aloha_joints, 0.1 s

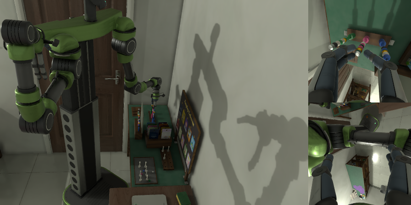R joints 58 78 109 4 108 -3, 188 -403 1703, -23 36 -90, 56 -71 -42, 126, tips 0 -75 146, 12 74 147, -12 74 147. L joints 89 12 69 17 -99 43, 94 655 887, -17 18 -97, 66 -71 -25, 19, tips 0 19 146, 12 -18 147, -12 -18 147. Torso joints 832. Base. Camera 1021 -940 2165, -42 71 -56, 83 55 9
[1.559, 0.204, 1.200, 0.303, -1.732, 0.758, 0.15, 0.000, 0.019, 0.146, 0.012, -0.018, 0.147, -0.012, -0.018, 0.147, 1.011, 1.356, 1.910, 0.067, 1.881, -0.060, 1.00, 0.000, -0.075, 0.146, 0.012, 0.074, 0.147, -0.012, 0.074, 0.147, 0.832, 0.000, 0.000, 0.000]

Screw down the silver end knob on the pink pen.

[1.569, 0.190, 1.217, 0.449, -1.493, 1.366, 0.15, 0.000, 0.019, 0.145, 0.012, -0.018, 0.146, -0.012, -0.017, 0.147, 1.010, 1.356, 1.910, 0.067, 1.881, -0.060, 1.00, 0.000, -0.075, 0.146, 0.012, 0.074, 0.147, -0.012, 0.074, 0.147, 0.832, 0.000, 0.000, 0.000]
